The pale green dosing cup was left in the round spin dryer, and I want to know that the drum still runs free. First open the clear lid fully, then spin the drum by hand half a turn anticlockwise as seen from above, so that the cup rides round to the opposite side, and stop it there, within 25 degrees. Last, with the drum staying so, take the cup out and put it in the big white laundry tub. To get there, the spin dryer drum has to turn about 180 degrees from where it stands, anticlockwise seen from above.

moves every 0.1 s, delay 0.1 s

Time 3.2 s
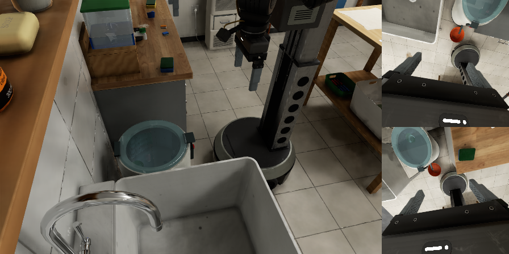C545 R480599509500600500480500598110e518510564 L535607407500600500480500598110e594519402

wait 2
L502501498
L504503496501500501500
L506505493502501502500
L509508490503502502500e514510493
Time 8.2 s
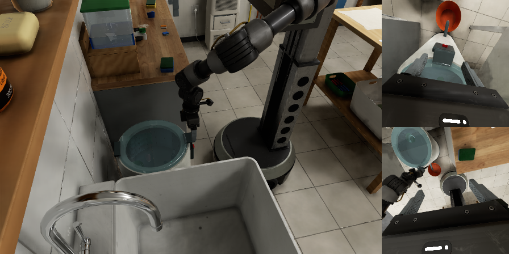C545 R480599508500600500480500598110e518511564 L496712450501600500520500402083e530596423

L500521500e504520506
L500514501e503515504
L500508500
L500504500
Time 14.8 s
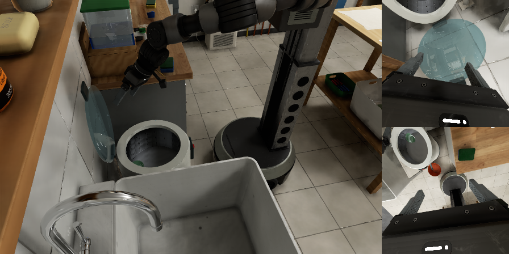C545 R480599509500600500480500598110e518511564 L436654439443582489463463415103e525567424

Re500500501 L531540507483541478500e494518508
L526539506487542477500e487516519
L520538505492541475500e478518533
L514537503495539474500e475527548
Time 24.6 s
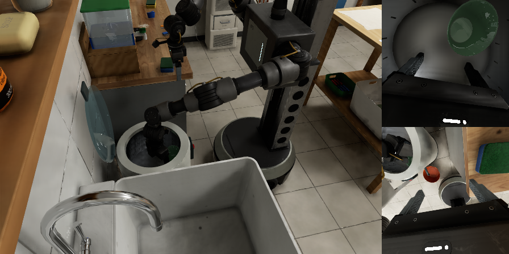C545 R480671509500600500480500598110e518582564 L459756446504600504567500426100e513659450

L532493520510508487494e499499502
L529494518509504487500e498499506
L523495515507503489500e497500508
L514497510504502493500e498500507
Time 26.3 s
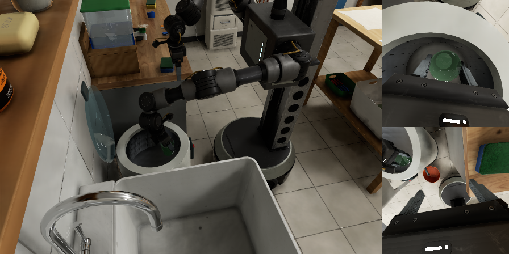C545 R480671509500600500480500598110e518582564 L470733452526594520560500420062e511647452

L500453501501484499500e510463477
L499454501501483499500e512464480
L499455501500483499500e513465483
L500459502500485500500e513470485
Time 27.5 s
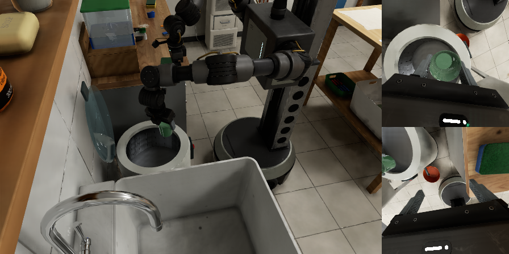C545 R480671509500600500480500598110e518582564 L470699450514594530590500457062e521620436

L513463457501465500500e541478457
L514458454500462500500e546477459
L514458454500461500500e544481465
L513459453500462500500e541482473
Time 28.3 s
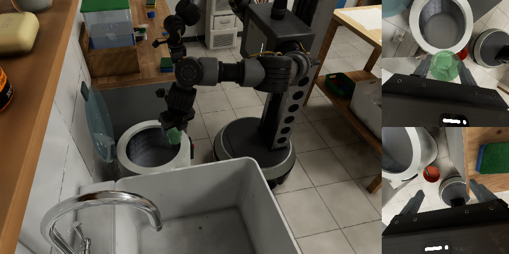C545 R480671509500600500480500598110e518582564 L481668411480594527581500559062e554605408

L518485439500461499500e526501487
L519493437499461499500e521504488
L519498436499462499500e518506490
L520500436499463500500e512506492
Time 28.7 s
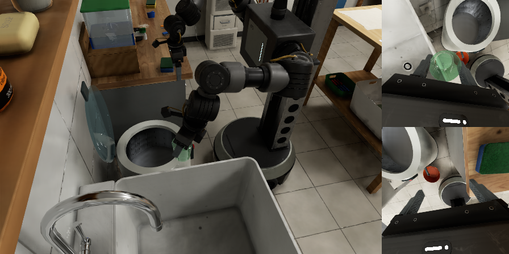C545 R480671509500600500480500598110e518582564 L488663385469594513536499593062e565605402

L521501436499463500500
L521506437499461500500
L520515440499461499500
L517531449499463499500
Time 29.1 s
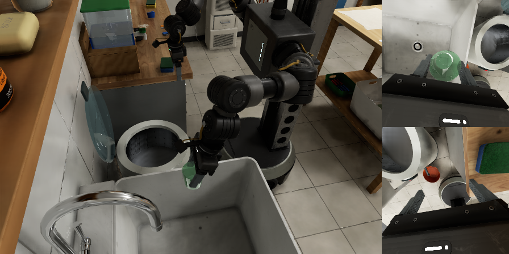C545 R480671509500600500480500598110e518582564 L497664359467594495481499598062e569608399

L513546461499467499500
L508557476499474500500
L503562489499480500500
L501565497500484500500
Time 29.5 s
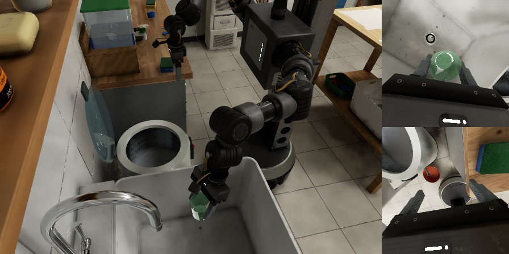C545 R480671508500600500480500598110e518582564 L502684344473594481441500581062e568618395

L500565500500486501500
L500566501500491501500e503531494
L500565501500496500500e499529497
L500565502e494531499
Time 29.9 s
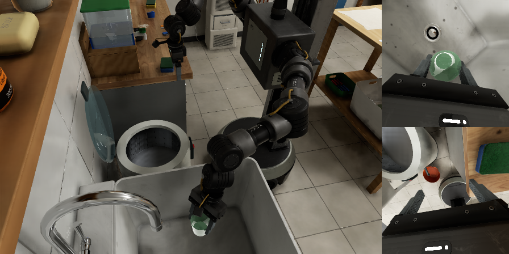C545 R480671509500600500480500598110e518582564 L502708344477594476428500569062e570632392

L499564502e491532500
L499559502e489530504
L499551502
L500540502
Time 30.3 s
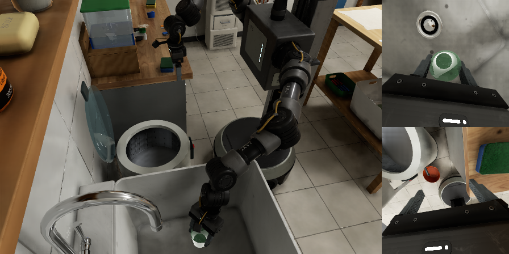C545 R480671508500600500480500598110e519583564 L502736344478595476427500568062e566645392

L500532502
L499520501
L499512501
L500506501
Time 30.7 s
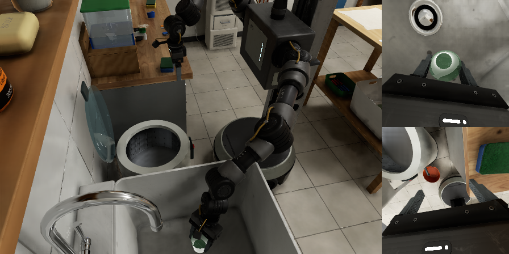C545 R480671508500600500480500598110e518582564 L502748344477595476427500569062e562653394

hold
L500500501
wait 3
L500501500
L500503500
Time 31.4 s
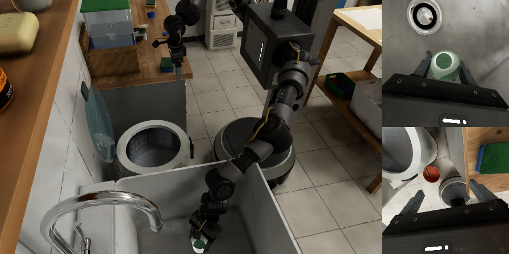C545 R480671509500600500480500598110e518582564 L502749344477594476428500569062e562654395

L500504500
L500504500
L500504500
L500499500
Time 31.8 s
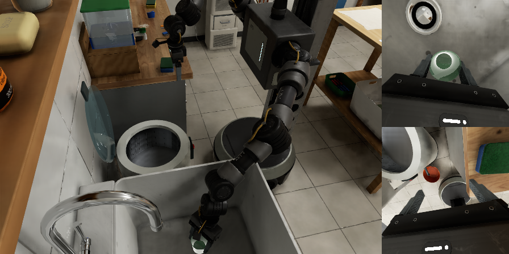C545 R480671509500600500480500598110e518582564 L502750344477594476428500569062e561655395

hold
L500500500
hold
hold
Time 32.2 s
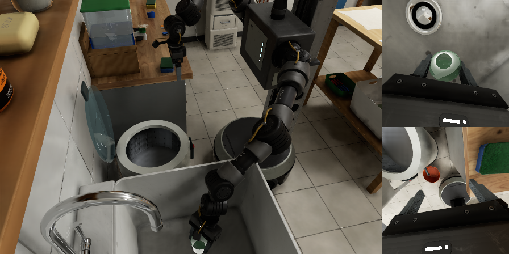C545 R480671509500600500480500598110e518582564 L502750344477594476428500569062e562655395

hold
L500500500500500500520
hold
hold
hold
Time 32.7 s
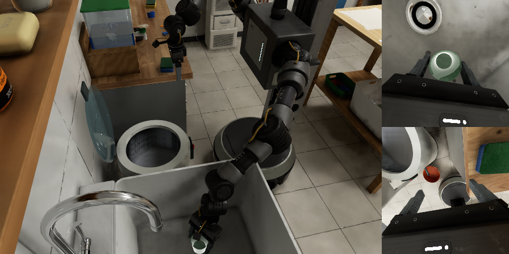C545 R480671509500600500480500598110e518582564 L502750344477594476428500569079e562656395

L500498501
L500488501
L500475500
L500460500
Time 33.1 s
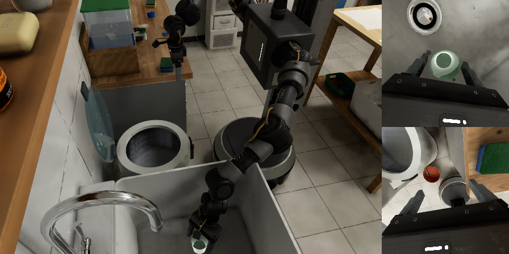C545 R480671508500600500480500598110e518582564 L502747344477594476428500569082e562654395

L500448500
L500442500
L500441500500500500500
L500441500e508467499
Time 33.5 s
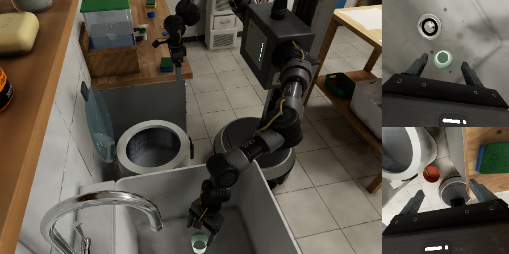C545 R480671509500600500480500598110e518582564 L502726344477594476428500569082e568643392

L500441500
L500441501
L500441501
L500444500
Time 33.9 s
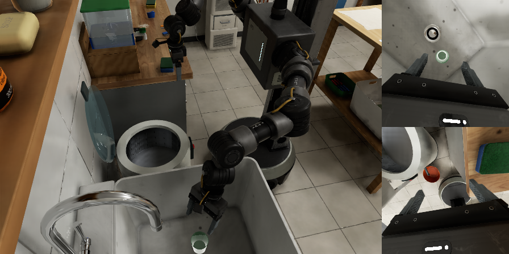C545 R480671509500600500480500598110e518582564 L502701344476594476428499569082e570631392

L500447500
L499456500
L499465500
L500480500
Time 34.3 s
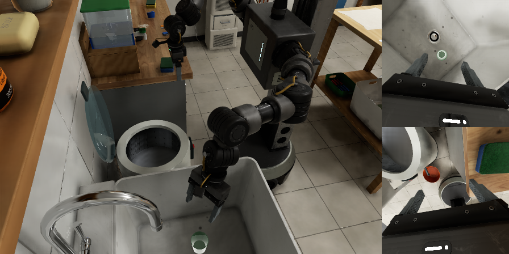C545 R480671509500600500480500598110e518582564 L502681344477594476428499569082e568621395

hold
hold
L500500500
hold
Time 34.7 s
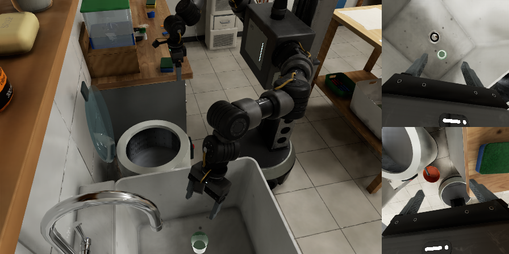C545 R480671508500600500480500598110e518582564 L502678344477594476428500569082e566618396

hold
hold
hold
hold
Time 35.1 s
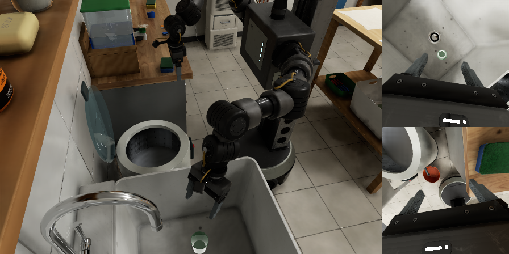C545 R480671509500600500480500598110e518582564 L502678344477594476428500569082e566618396

hold
hold
hold
hold
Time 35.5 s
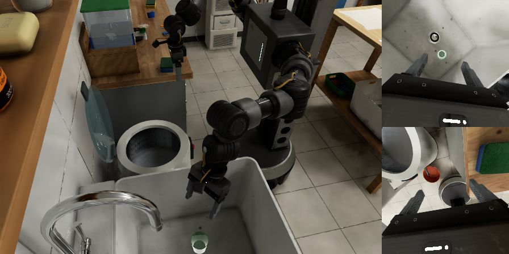C545 R480671509500600500480500598110e518582564 L502678344477594476428500569082e566618396

done
